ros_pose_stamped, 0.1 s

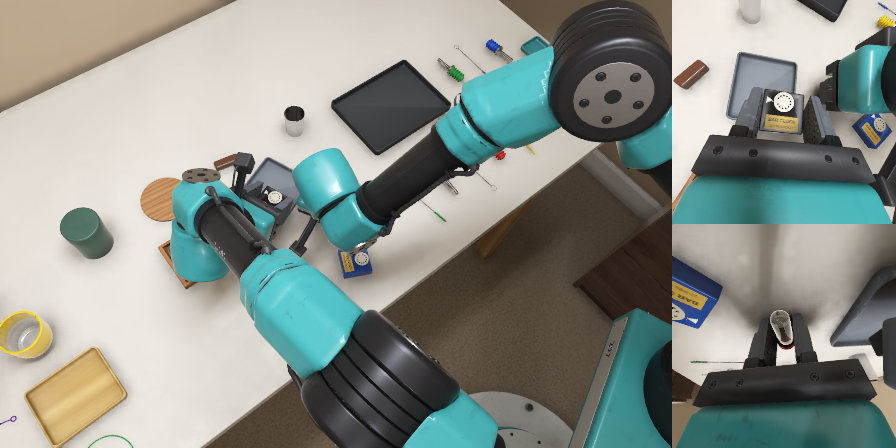R 673 -126 17, 5 -23 -97, 99 17 1, 23. L 764 -73 64, -1 -83 -55, -100 0 2, 50. Camera 481 272 872, 18 -41 -90, -86 -51 5
right_pose: {position: {x: 0.6729, y: -0.1265, z: 0.0172}, orientation: {x: 0.640, y: 0.759, z: -0.075, w: 0.093}}
right_gripper: {position: 0.0228}
left_pose: {position: {x: 0.7638, y: -0.0728, z: 0.0635}, orientation: {x: 0.625, y: -0.621, z: 0.329, w: 0.341}}
left_gripper: {position: 0.0496}

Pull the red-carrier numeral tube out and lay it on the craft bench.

right_pose: {position: {x: 0.6729, y: -0.1265, z: 0.0162}, orientation: {x: 0.640, y: 0.759, z: -0.075, w: 0.093}}
right_gripper: {position: 0.0438}
left_pose: {position: {x: 0.7639, y: -0.0728, z: 0.0635}, orientation: {x: 0.625, y: -0.621, z: 0.329, w: 0.341}}
left_gripper: {position: 0.0398}
